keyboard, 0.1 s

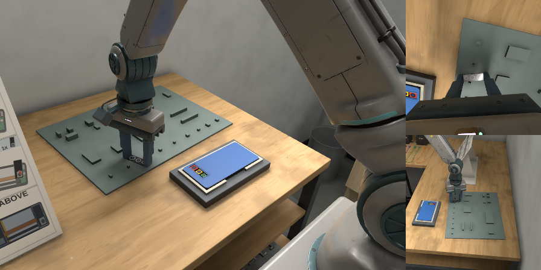R -113 461 579, -1 100 -1, -90 0 44, 44. Camera 479, 4 56 83, 100 -7 0

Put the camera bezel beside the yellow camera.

> r3 x3
